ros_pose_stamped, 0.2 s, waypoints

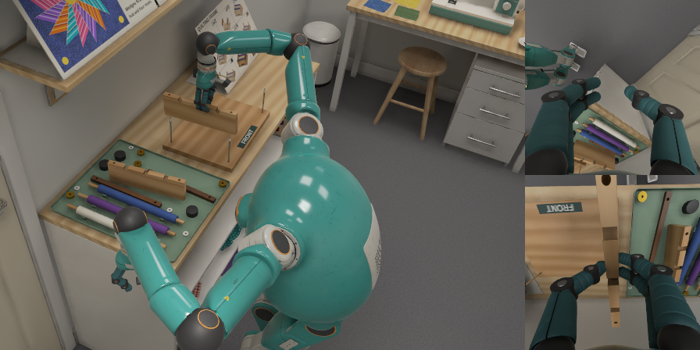R 411 -365 245, 0 0 -100, 13 99 0, 12, tips 0 -15 145, 12 14 146, -12 14 146. L 348 340 217, -1 0 -100, 87 50 -1, 33, tips 0 26 145, 12 -25 146, -12 -25 146. Base. Camera -52 1061 1403, 12 -70 -70, -96 -25 8
right_pose: {position: {x: 0.4111, y: -0.3647, z: 0.2453}, orientation: {x: -0.066, y: -0.998, z: -0.002, w: 0.000}}
right_gripper: {position: 0.0119}
right_thumb: {thumb_x: 0.0000, thumb_y: -0.0153, thumb_z: 0.1448}
right_index: {index_x: 0.0115, index_y: 0.0136, index_z: 0.1462}
right_middle: {middle_x: -0.0115, middle_y: 0.0138, middle_z: 0.1464}
left_pose: {position: {x: 0.3485, y: 0.3400, z: 0.2172}, orientation: {x: -0.501, y: -0.865, z: 0.002, w: 0.002}}
left_gripper: {position: 0.0334}
left_thumb: {thumb_x: 0.0000, thumb_y: 0.0259, thumb_z: 0.1452}
left_index: {index_x: 0.0115, index_y: -0.0246, index_z: 0.1463}
left_middle: {middle_x: -0.0115, middle_y: -0.0246, middle_z: 0.1463}
base: {forward: 0.0000, left: 0.0000, turn_left: 0.000}

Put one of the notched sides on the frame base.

right_pose: {position: {x: 0.4110, y: -0.3646, z: 0.2440}, orientation: {x: -0.066, y: -0.998, z: -0.001, w: -0.002}}
right_gripper: {position: 0.0003}
right_thumb: {thumb_x: 0.0000, thumb_y: 0.0087, thumb_z: 0.1320}
right_index: {index_x: 0.0115, index_y: -0.0048, index_z: 0.1376}
right_middle: {middle_x: -0.0115, middle_y: -0.0049, middle_z: 0.1377}
left_pose: {position: {x: 0.3479, y: 0.3398, z: 0.2174}, orientation: {x: -0.501, y: -0.865, z: 0.002, w: 0.002}}
left_gripper: {position: 0.0341}
left_thumb: {thumb_x: 0.0000, thumb_y: 0.0262, thumb_z: 0.1453}
left_index: {index_x: 0.0115, index_y: -0.0252, index_z: 0.1461}
left_middle: {middle_x: -0.0115, middle_y: -0.0252, middle_z: 0.1461}
base: {forward: -0.0001, left: -0.0001, turn_left: 0.000}
